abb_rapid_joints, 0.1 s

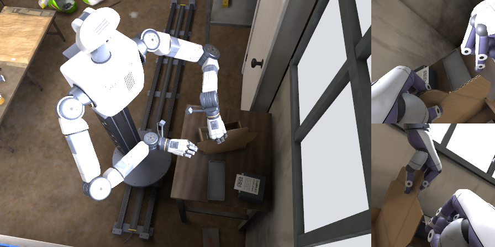R joints 47 29 -99 112 -46 -62 110, 478 63 155, 59 46 -67, 67 19 72, 0, tips 21 44 80, 18 47 124, 6 43 74, -10 41 66, -22 39 60. L joints 41 45 -49 116 45 -71 8, 529 152 193, 13 14 -98, -72 69 0, 0, tips 16 -38 124, 21 -50 126, 3 -50 125, -13 -49 121, -27 -48 109. Torso joints 841. Base. Camera 812 -361 1435, -32 35 -88, 77 63 -3
T_ROB_R: MoveAbsJ [47.1,28.7,-99.2,112.3,-46.0,-62.1,110.1], vmax, fine, tool0;
T_ROB_R: g_MoveTo 0.0;
T_ROB_R: Set_thumb [21.1,43.8,80.5];
T_ROB_R: Set_index [17.7,46.9,124.3];
T_ROB_R: Set_middle [6.2,43.5,74.2];
T_ROB_R: Set_ring [-10.0,40.6,66.2];
T_ROB_R: Set_little [-22.1,38.7,59.7];
T_ROB_L: MoveAbsJ [41.4,44.5,-48.9,116.3,44.5,-71.3,8.4], vmax, fine, tool0;
T_ROB_L: g_MoveTo 0.0;
T_ROB_L: Set_thumb [15.8,-37.9,123.9];
T_ROB_L: Set_index [21.3,-50.1,125.6];
T_ROB_L: Set_middle [2.9,-49.7,125.1];
T_ROB_L: Set_ring [-12.7,-48.8,121.3];
T_ROB_L: Set_little [-27.3,-48.2,108.8];
Set_torso [840.5];
Set_base [0.0,0.0,0.0];

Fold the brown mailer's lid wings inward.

T_ROB_R: MoveAbsJ [46.7,26.3,-98.8,110.3,-45.7,-61.5,109.6], vmax, fine, tool0;
T_ROB_R: Set_thumb [21.8,44.2,80.7];
T_ROB_R: Set_index [17.6,47.9,124.6];
T_ROB_R: Set_middle [5.7,43.2,74.3];
T_ROB_R: Set_ring [-9.9,40.5,66.8];
T_ROB_R: Set_little [-22.1,38.8,59.6];
T_ROB_L: MoveAbsJ [41.3,44.5,-48.9,116.4,44.3,-71.4,8.5], vmax, fine, tool0;
T_ROB_L: Set_thumb [19.3,-69.3,107.6];
T_ROB_L: Set_index [19.0,-32.8,116.7];
T_ROB_L: Set_middle [5.1,-41.4,120.7];
T_ROB_L: Set_ring [-11.7,-44.3,119.5];
T_ROB_L: Set_little [-27.3,-48.1,108.8];
